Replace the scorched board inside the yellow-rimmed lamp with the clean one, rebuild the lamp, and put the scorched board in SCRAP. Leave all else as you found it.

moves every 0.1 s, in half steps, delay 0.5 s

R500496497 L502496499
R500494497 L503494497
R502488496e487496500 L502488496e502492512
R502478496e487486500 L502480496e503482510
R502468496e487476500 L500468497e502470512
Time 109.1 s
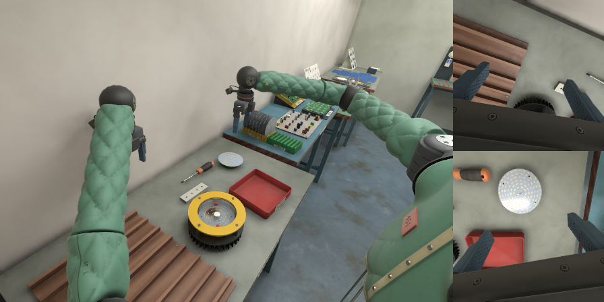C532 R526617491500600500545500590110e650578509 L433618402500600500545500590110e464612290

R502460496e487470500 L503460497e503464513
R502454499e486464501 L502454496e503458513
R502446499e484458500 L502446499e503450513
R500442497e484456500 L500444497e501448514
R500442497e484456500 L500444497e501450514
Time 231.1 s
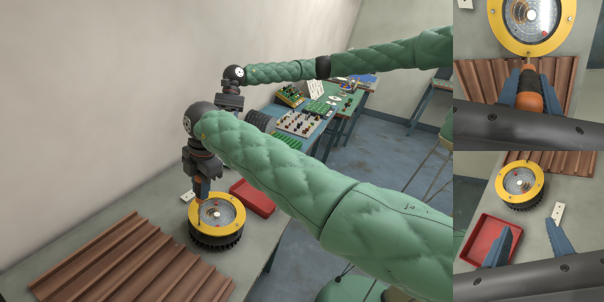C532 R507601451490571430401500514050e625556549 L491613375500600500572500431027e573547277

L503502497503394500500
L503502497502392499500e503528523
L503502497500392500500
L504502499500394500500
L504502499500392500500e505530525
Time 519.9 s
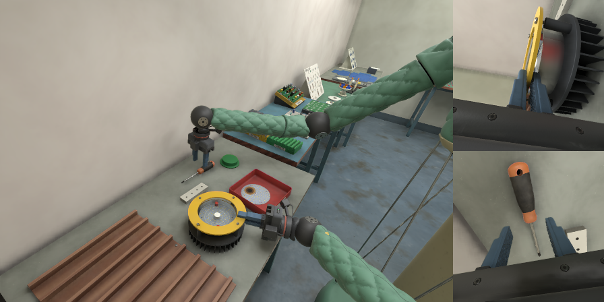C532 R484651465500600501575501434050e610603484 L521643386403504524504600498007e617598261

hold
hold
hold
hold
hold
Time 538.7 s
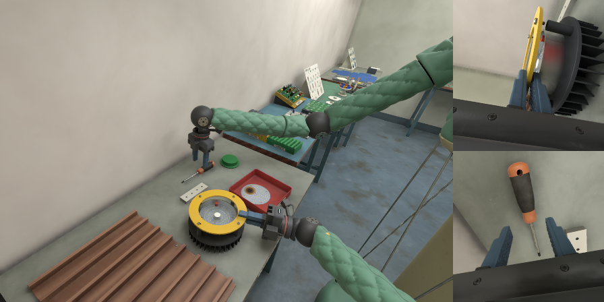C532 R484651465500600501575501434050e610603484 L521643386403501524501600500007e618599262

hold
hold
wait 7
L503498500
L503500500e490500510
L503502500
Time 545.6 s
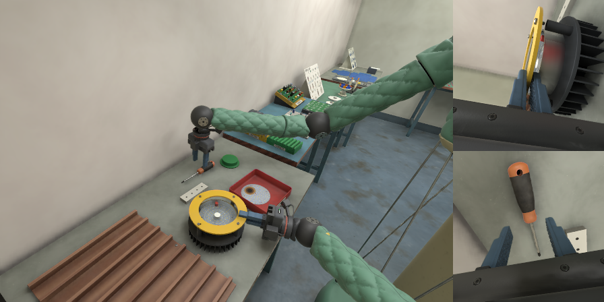C532 R484651465500600501575501434050e610603484 L521643386403501524501600500007e617599262

hold
hold
hold
hold
hold
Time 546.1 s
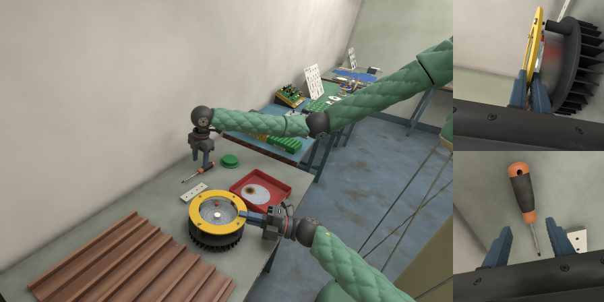C532 R484651465500600501575501434050e610603484 L521643386403501524501600500007e617599262

hold
hold
L503496500
L503498500
L503500500
L503502500
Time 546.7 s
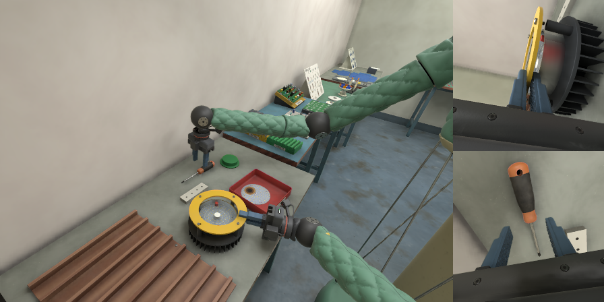C532 R484651465500600501575501434050e610603484 L521643386403501524501600500007e617599262

hold
hold
hold
hold
hold
hold
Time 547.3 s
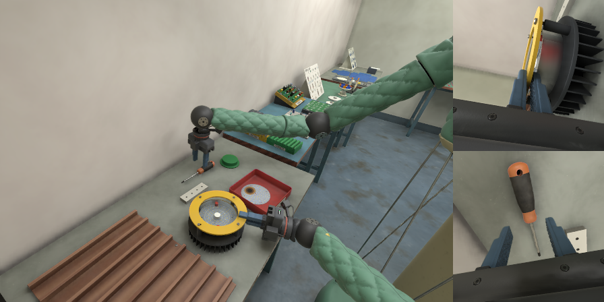C532 R484651465500600501575501434050e610603484 L522644386403501524501600500007e618600262

hold
hold
hold
hold
hold
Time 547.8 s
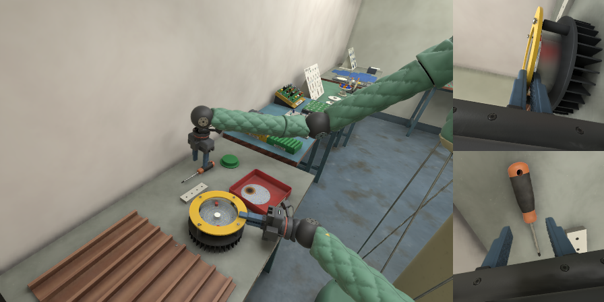C532 R484651465500600501575501434050e610603484 L522644386403501524501600500007e618600262

hold
hold
hold
hold
hold
hold
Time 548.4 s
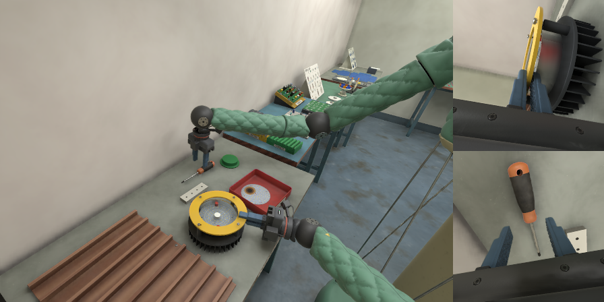C532 R484651465500600501575501434050e610603484 L522644386403501524501600500007e618600262

L501490502
L500486500
L502488499
hold
hold
hold
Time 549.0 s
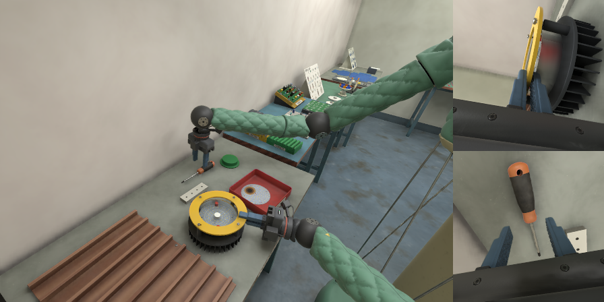C532 R484651465500600501575501434050e610603484 L522644386403501524501600500007e618599262

hold
hold
hold
hold
hold
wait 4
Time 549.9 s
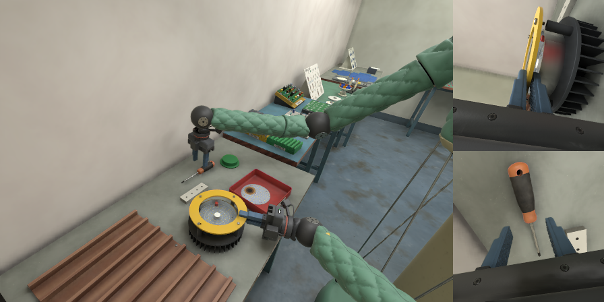C532 R484651465500600501575501434050e610603484 L522643386403501524501600500007e618599262

hold
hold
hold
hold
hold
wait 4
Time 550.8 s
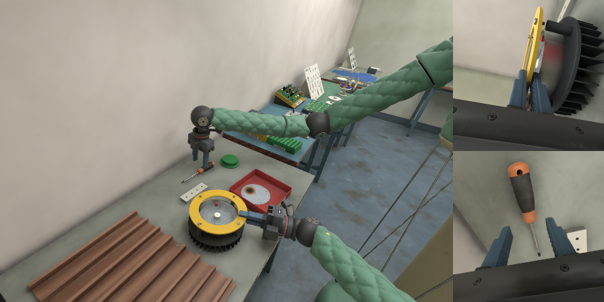C532 R484651465500600501575501434050e610603484 L522643386403501524501600500007e618599262

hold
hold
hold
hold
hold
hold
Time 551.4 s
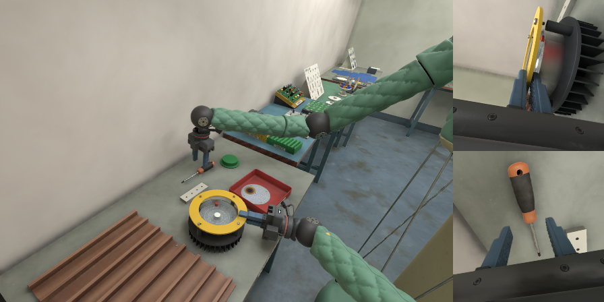C532 R484651465500600501575501434050e610603484 L522643386403501524501600500007e618599262

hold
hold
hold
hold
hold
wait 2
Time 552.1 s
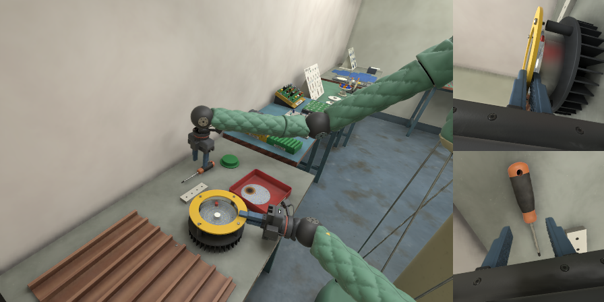C532 R484651465500600501575501434050e610603484 L522643386403501524501600500007e618599262

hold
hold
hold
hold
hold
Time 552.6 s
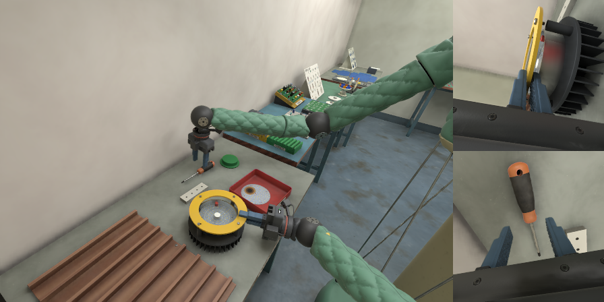C532 R484651465500600501575501434050e610603484 L522643386403501524501600500007e618599262

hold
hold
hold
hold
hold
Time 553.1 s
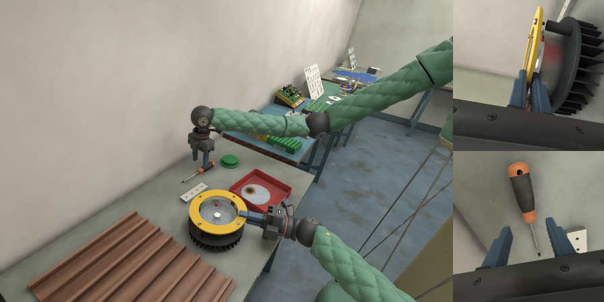C532 R484651465500600501575501434050e610603484 L522643386403501524501600500007e618599262

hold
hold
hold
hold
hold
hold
